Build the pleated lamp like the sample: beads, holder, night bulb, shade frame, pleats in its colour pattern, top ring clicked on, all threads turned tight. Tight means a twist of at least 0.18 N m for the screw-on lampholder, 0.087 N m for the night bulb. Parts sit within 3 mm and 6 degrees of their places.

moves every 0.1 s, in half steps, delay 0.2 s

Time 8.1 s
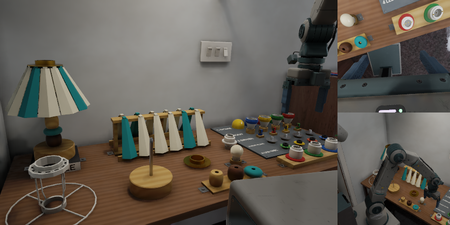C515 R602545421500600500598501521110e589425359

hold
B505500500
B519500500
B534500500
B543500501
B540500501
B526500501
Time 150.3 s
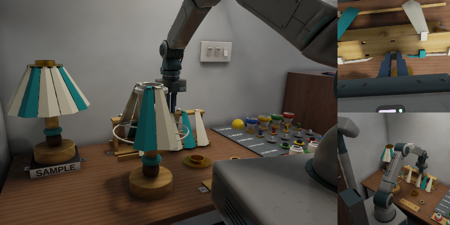C515 R502560465500600500591500542011e534456397

R503434493500498500500
R505424482500494500500
R510428464500490500500
R516434446500486500500
R523434429499480498500
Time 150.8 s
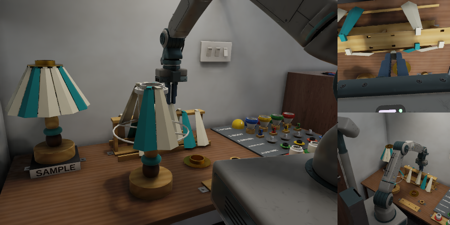C515 R503545462500600500589500546011e538447391

R526430420499476498500
R527432414499476498500
R525434411497476499500
R521438409497476499500
R517442407497476499500
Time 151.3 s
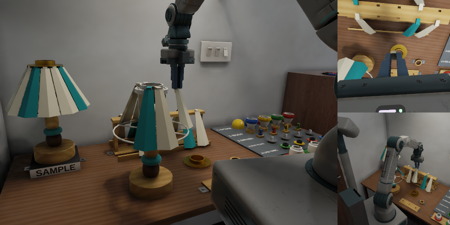C515 R508530444501600500580500560011e548430374

R512446403499478498500
R508452401499478498500
R501458398500480500500
R495468395497482499500
R484476393497484499500
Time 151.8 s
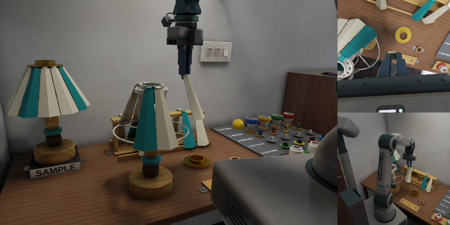C515 R512516420501600500566499575011e561419355

R473488395497488499500
R461500399500492500500
R453512411499494498500
R450524432
R456530460497498499500
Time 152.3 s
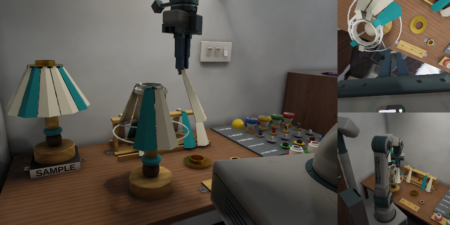C515 R506513394501600500558500582011e567416345

R470526484
R484518498
hold
hold
hold
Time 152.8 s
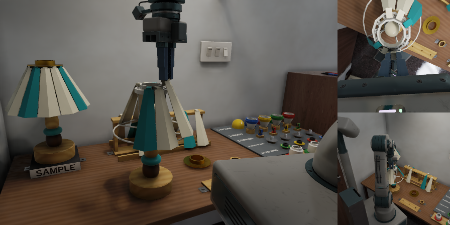C515 R498519387502600499557500583011e562418347

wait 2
R500502500
R500506500
R500510500
R500512500
R500510500
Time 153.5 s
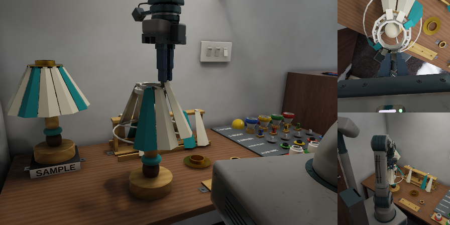C515 R498519387502600498556500583011e562418347

R500510500
R500506500501500502500
R500504500
hold
hold
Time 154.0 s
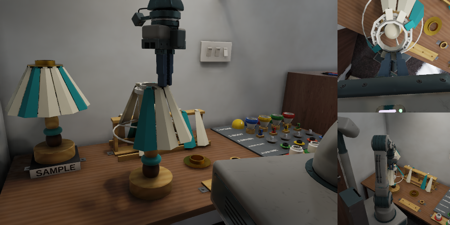C515 R498522387501600499556500583011e561418347

hold
hold
hold
R500500500500500500507
hold
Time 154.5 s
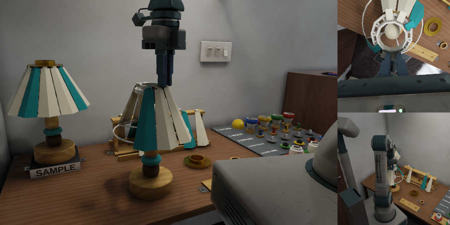C515 R498522387501600499556500583011e561418347

R500498500
R500488500
R500472500500500500504
R498460508500502500500
R495458518500504500500
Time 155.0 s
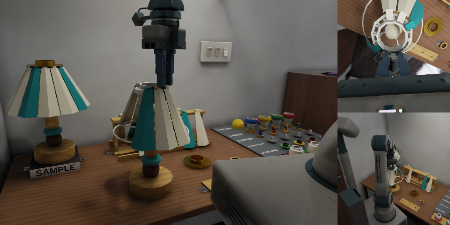C515 R498519387501600499556500583022e562418347

R488472537500508500500
R481490554500510500500
R472508577500516500500e450518536
R464518594500520500500
R463524602502522499500
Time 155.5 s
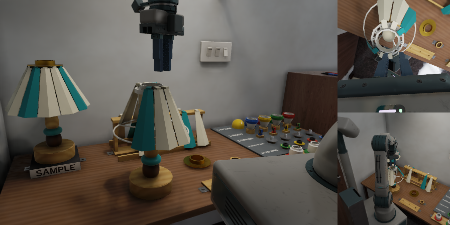C515 R494514398501600499563500578022e558419351

R464528604503522501500
R465532603501520502500
R464538601501520502500
R465544598501520502500
R465548596503520501500
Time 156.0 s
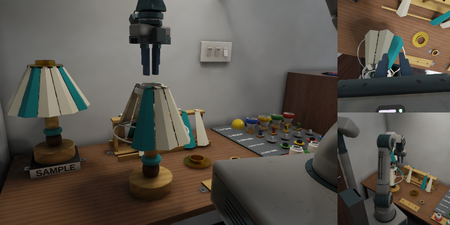C515 R485521423501600499576500565022e542429366

R466554593503520501500
R468558592503520501500
R469562591501518502500
R470564588501516502500
R474562576501516502500
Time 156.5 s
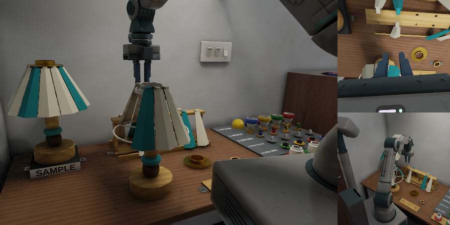C515 R477533444501600500585499553022e529447383

R476556564501514502500
R483554543
R490558528501504502500
R494550513
R499536506
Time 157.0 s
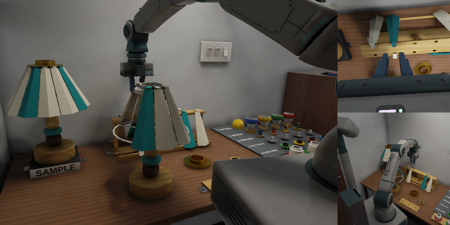C515 R471550461500600499590500543022e523465395

R500518500
hold
hold
hold
R500506500
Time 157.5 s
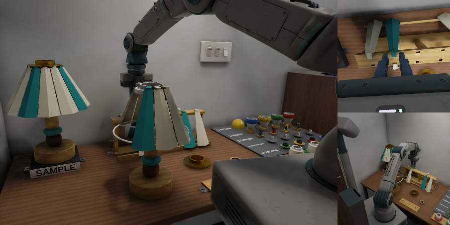C515 R471555461500600500590500543022e522468396

R502514499
R502520499
R502520499
R502516499
R500512500
R500506500
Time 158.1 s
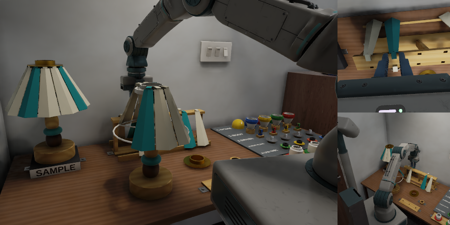C515 R471559461500600500590500543022e522469397

R500502500500500500488
hold
hold
R500500500500500500497
hold
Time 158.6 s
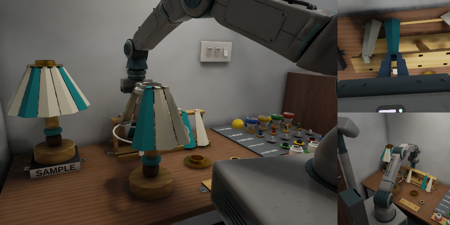C515 R471560461500600500590500543011e522470397

hold
R500496500
R500482500
R499462498
R497430492500496500500
R493404486500488500500
R487386480500480500500
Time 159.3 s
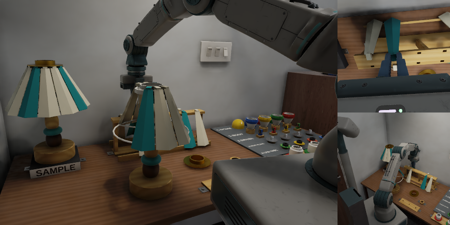C515 R470553461500600500590500543011e523467396

R484384472500474500500
R485390460500470500500
R485398442500464500500
R489412423500460500500e515432444
R494428408500458500500e521428435
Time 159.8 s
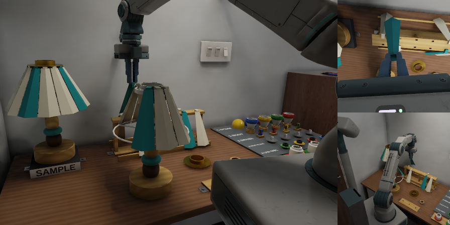C515 R467525452499600500578500563011e526454388

R501448393500456500500e530426429
R505462388500456500500
R509472383500454500500
R513480383500454500500
R519490381500456500500
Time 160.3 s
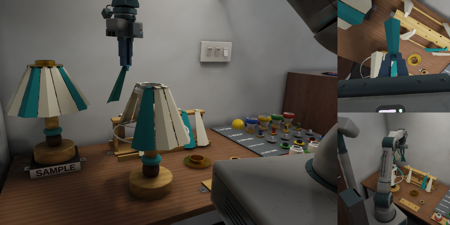C515 R467512426499600501548500588011e534436371

R524496385500458500500
R525502397497462499500
R526508413497466499500
R529522439500476500500
R534534461500484500500
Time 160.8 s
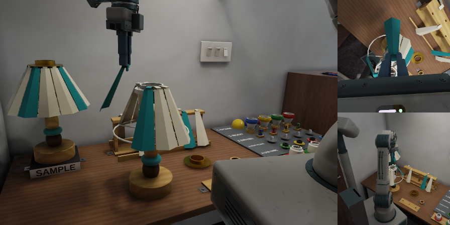C515 R473512397498600500512500599011e546425357

R532534479
R523526492
R512512499
R506504501500500500500
hold
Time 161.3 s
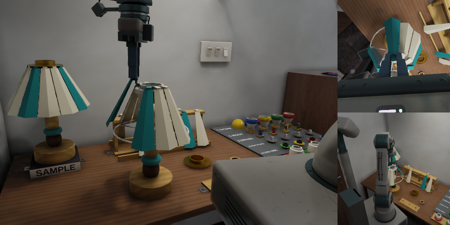C515 R479518393498600500508500600011e550423355

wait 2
R500502500
R502508499
R502510499
R503512501
R501510502
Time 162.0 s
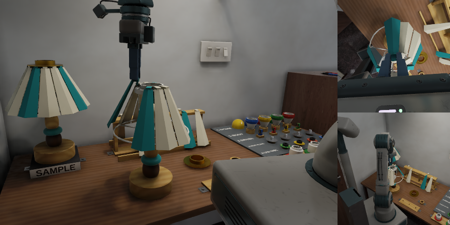C515 R479520393498600500508500600011e549423355

R500510500
R500506500
hold
hold
R500500500
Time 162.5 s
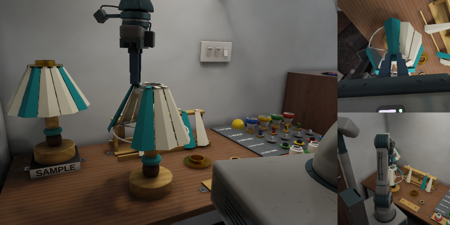C515 R479522394498600500508500600011e549423355

hold
R500500500500500500507
hold
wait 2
R500498500
R500486500
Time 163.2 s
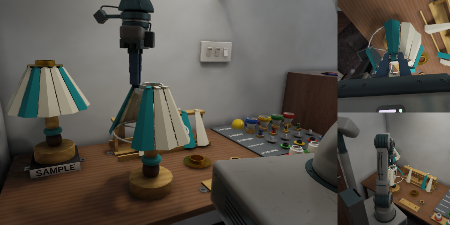C515 R479522394498600500508500600018e549423356

R501468502500502500504
R506456508500504500500
R511456519500508500500
R520472540500516500500
R530492562499522498500
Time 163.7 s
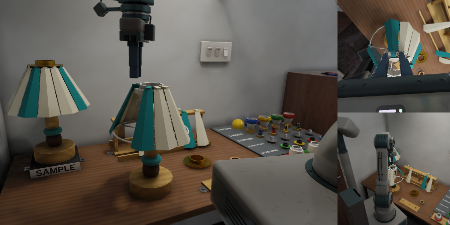C515 R480515395498600500510500600022e551422354

R540508584499530498500
R545518600500536500500
R550522606500540500500
R551526605500540500500
R550532604500538500500
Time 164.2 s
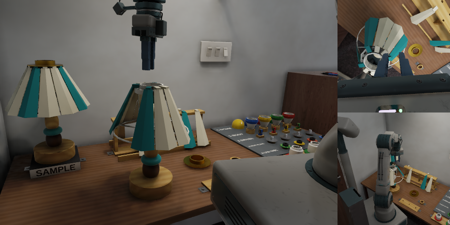C515 R488515413499600500533501594022e551424361

R549538602500538500500
R548544600500538500500
R547550599502538499500e477536556
R545554595502538499500e476540557
R542558592500538500500
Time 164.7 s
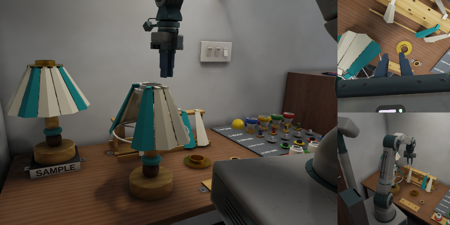C515 R502526442499600499565501576022e547431375

R544562591500536500500
R544564591502536499500
R538560578502532499500
R532556565500528500500
R522556548501520502500
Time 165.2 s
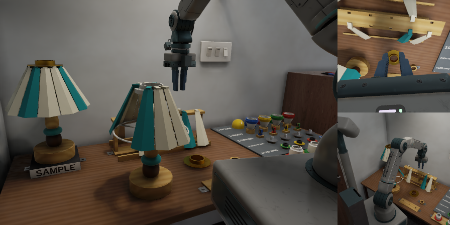C515 R511540462500600500584500554022e543444391

R516560530503512501500
R506552513502506499500
R503538505
R501518502
R500506500
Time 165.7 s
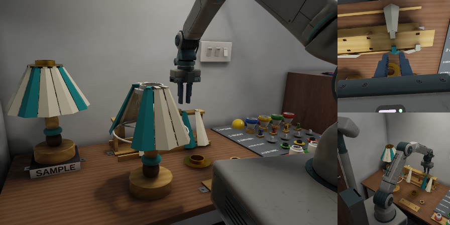C515 R516553471500600500591500542022e542453399

hold
hold
hold
R500512500
R500524500
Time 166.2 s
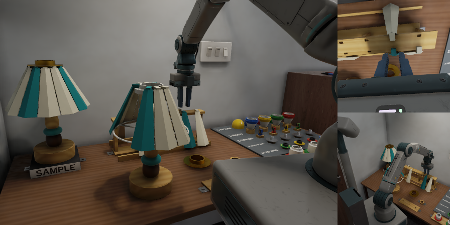C515 R515555471500600500591500542022e541453399

R500528500
R500520500
R500510500
hold
hold
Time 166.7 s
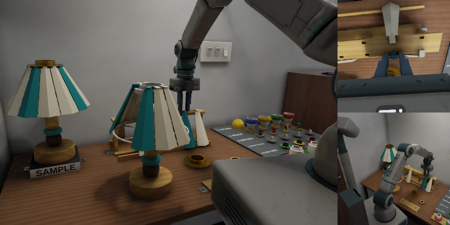C515 R515560471500600500591500542022e541455401

R502500499500502500488
hold
R500500500
R500500500500498500497
R500492500
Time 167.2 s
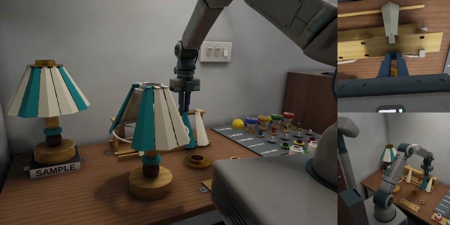C515 R515560472500600500591500542011e541455401

R500476500
R501454497
R500432493500498500500
R499426477500490500500
R498432458500482500500
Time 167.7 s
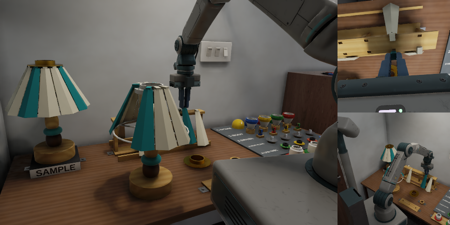C515 R515552471500600500590500543011e542451398

R495440436499476498500
R496440418499468498500
R495438407499464498500
R496438401498462501500
R492440399497462499500
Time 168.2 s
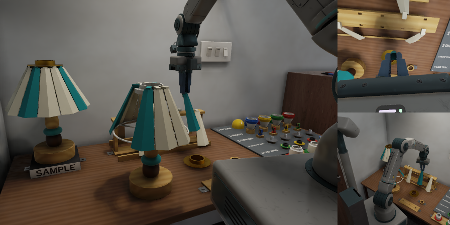C515 R515536455501600500578499562011e547436384

R491444397499460498500
R487448395499460498500
R489452394497460499500
R486458394497462499500
R484462393497462499500
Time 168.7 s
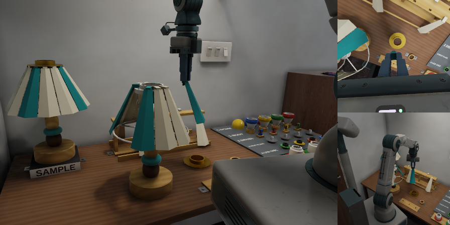C515 R512522428501600500553500585011e557423365

R480466391499460498500
R478468392499460498500
R478476402498464501500
R479484418498470501500
R474500440497478499500
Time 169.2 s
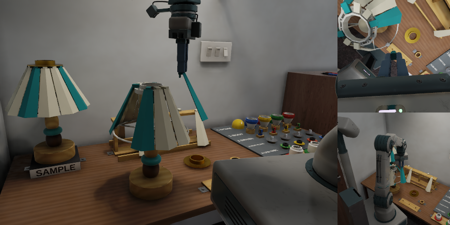C515 R507513400501600500519500598011e566417349

R467518457499484498500
R464530476499490498500
R471528488
R484518498
R494508502
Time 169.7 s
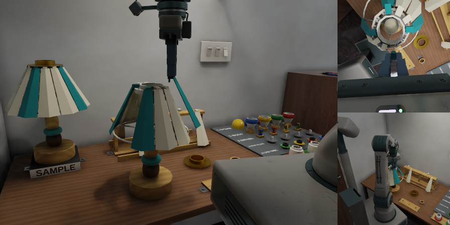C515 R501518392502600499508501600011e563417348

R498502501
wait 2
R500502500
R500506500
R500510500
R500512500
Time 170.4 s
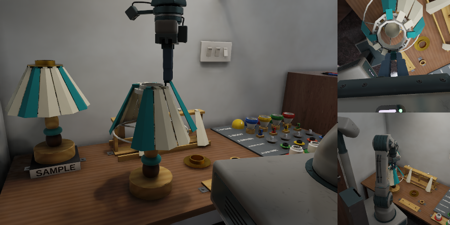C515 R500519392502600499509501600011e562418349

R500510500
R500510500
hold
R500504500
hold
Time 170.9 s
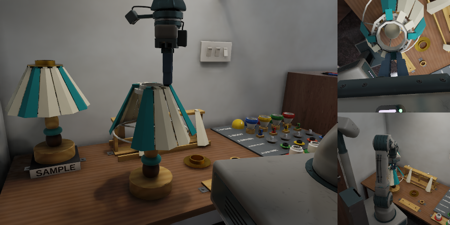C515 R499522392502600499509501600011e561418350

hold
hold
hold
R500500500500500500507
hold
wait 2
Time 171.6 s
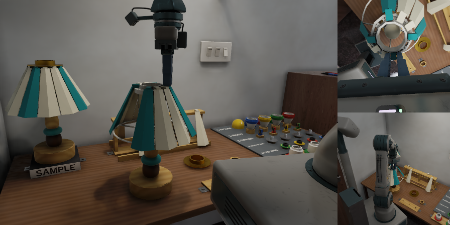C515 R499522392502600499509501600018e561418350

R502494499
R502480499
R498464504501500502504
R492454510501504502500
R484460523500510500500
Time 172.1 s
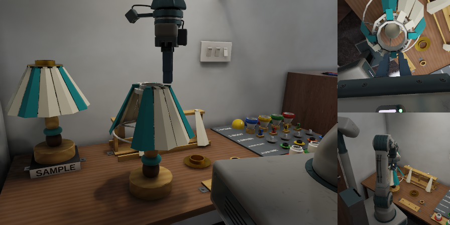C515 R499518392502600499509500600022e562418349

R475478538500518500500
R462500559500526500500
R450512577501534502500e439526546
R443520587501538502500
R439524589501540502500
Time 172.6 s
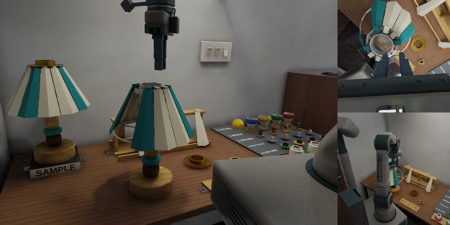C515 R492514403501600499526500597022e556421355

R440530591500540500500
R442536589501540502500
R444544586503540501500
R445550583503540501500
R446556582501538502500
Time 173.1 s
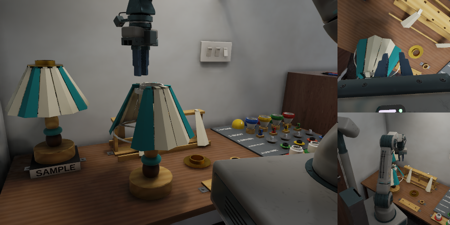C515 R477522425501600499558500582022e538433370

R448560581501538502500
R450562577501538502500
R451564574501538502500
R455564569501534502500
R461558557501530502500
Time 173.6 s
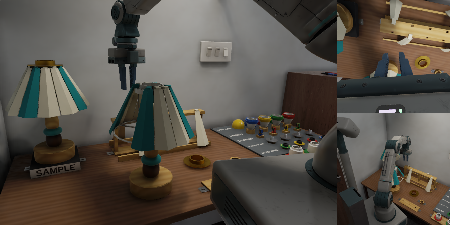C515 R464537445501600499581500558022e523454385

R472554541501522502500
R483556528503514501500
R492556517503508501500
R496542508501504502500
R498524501
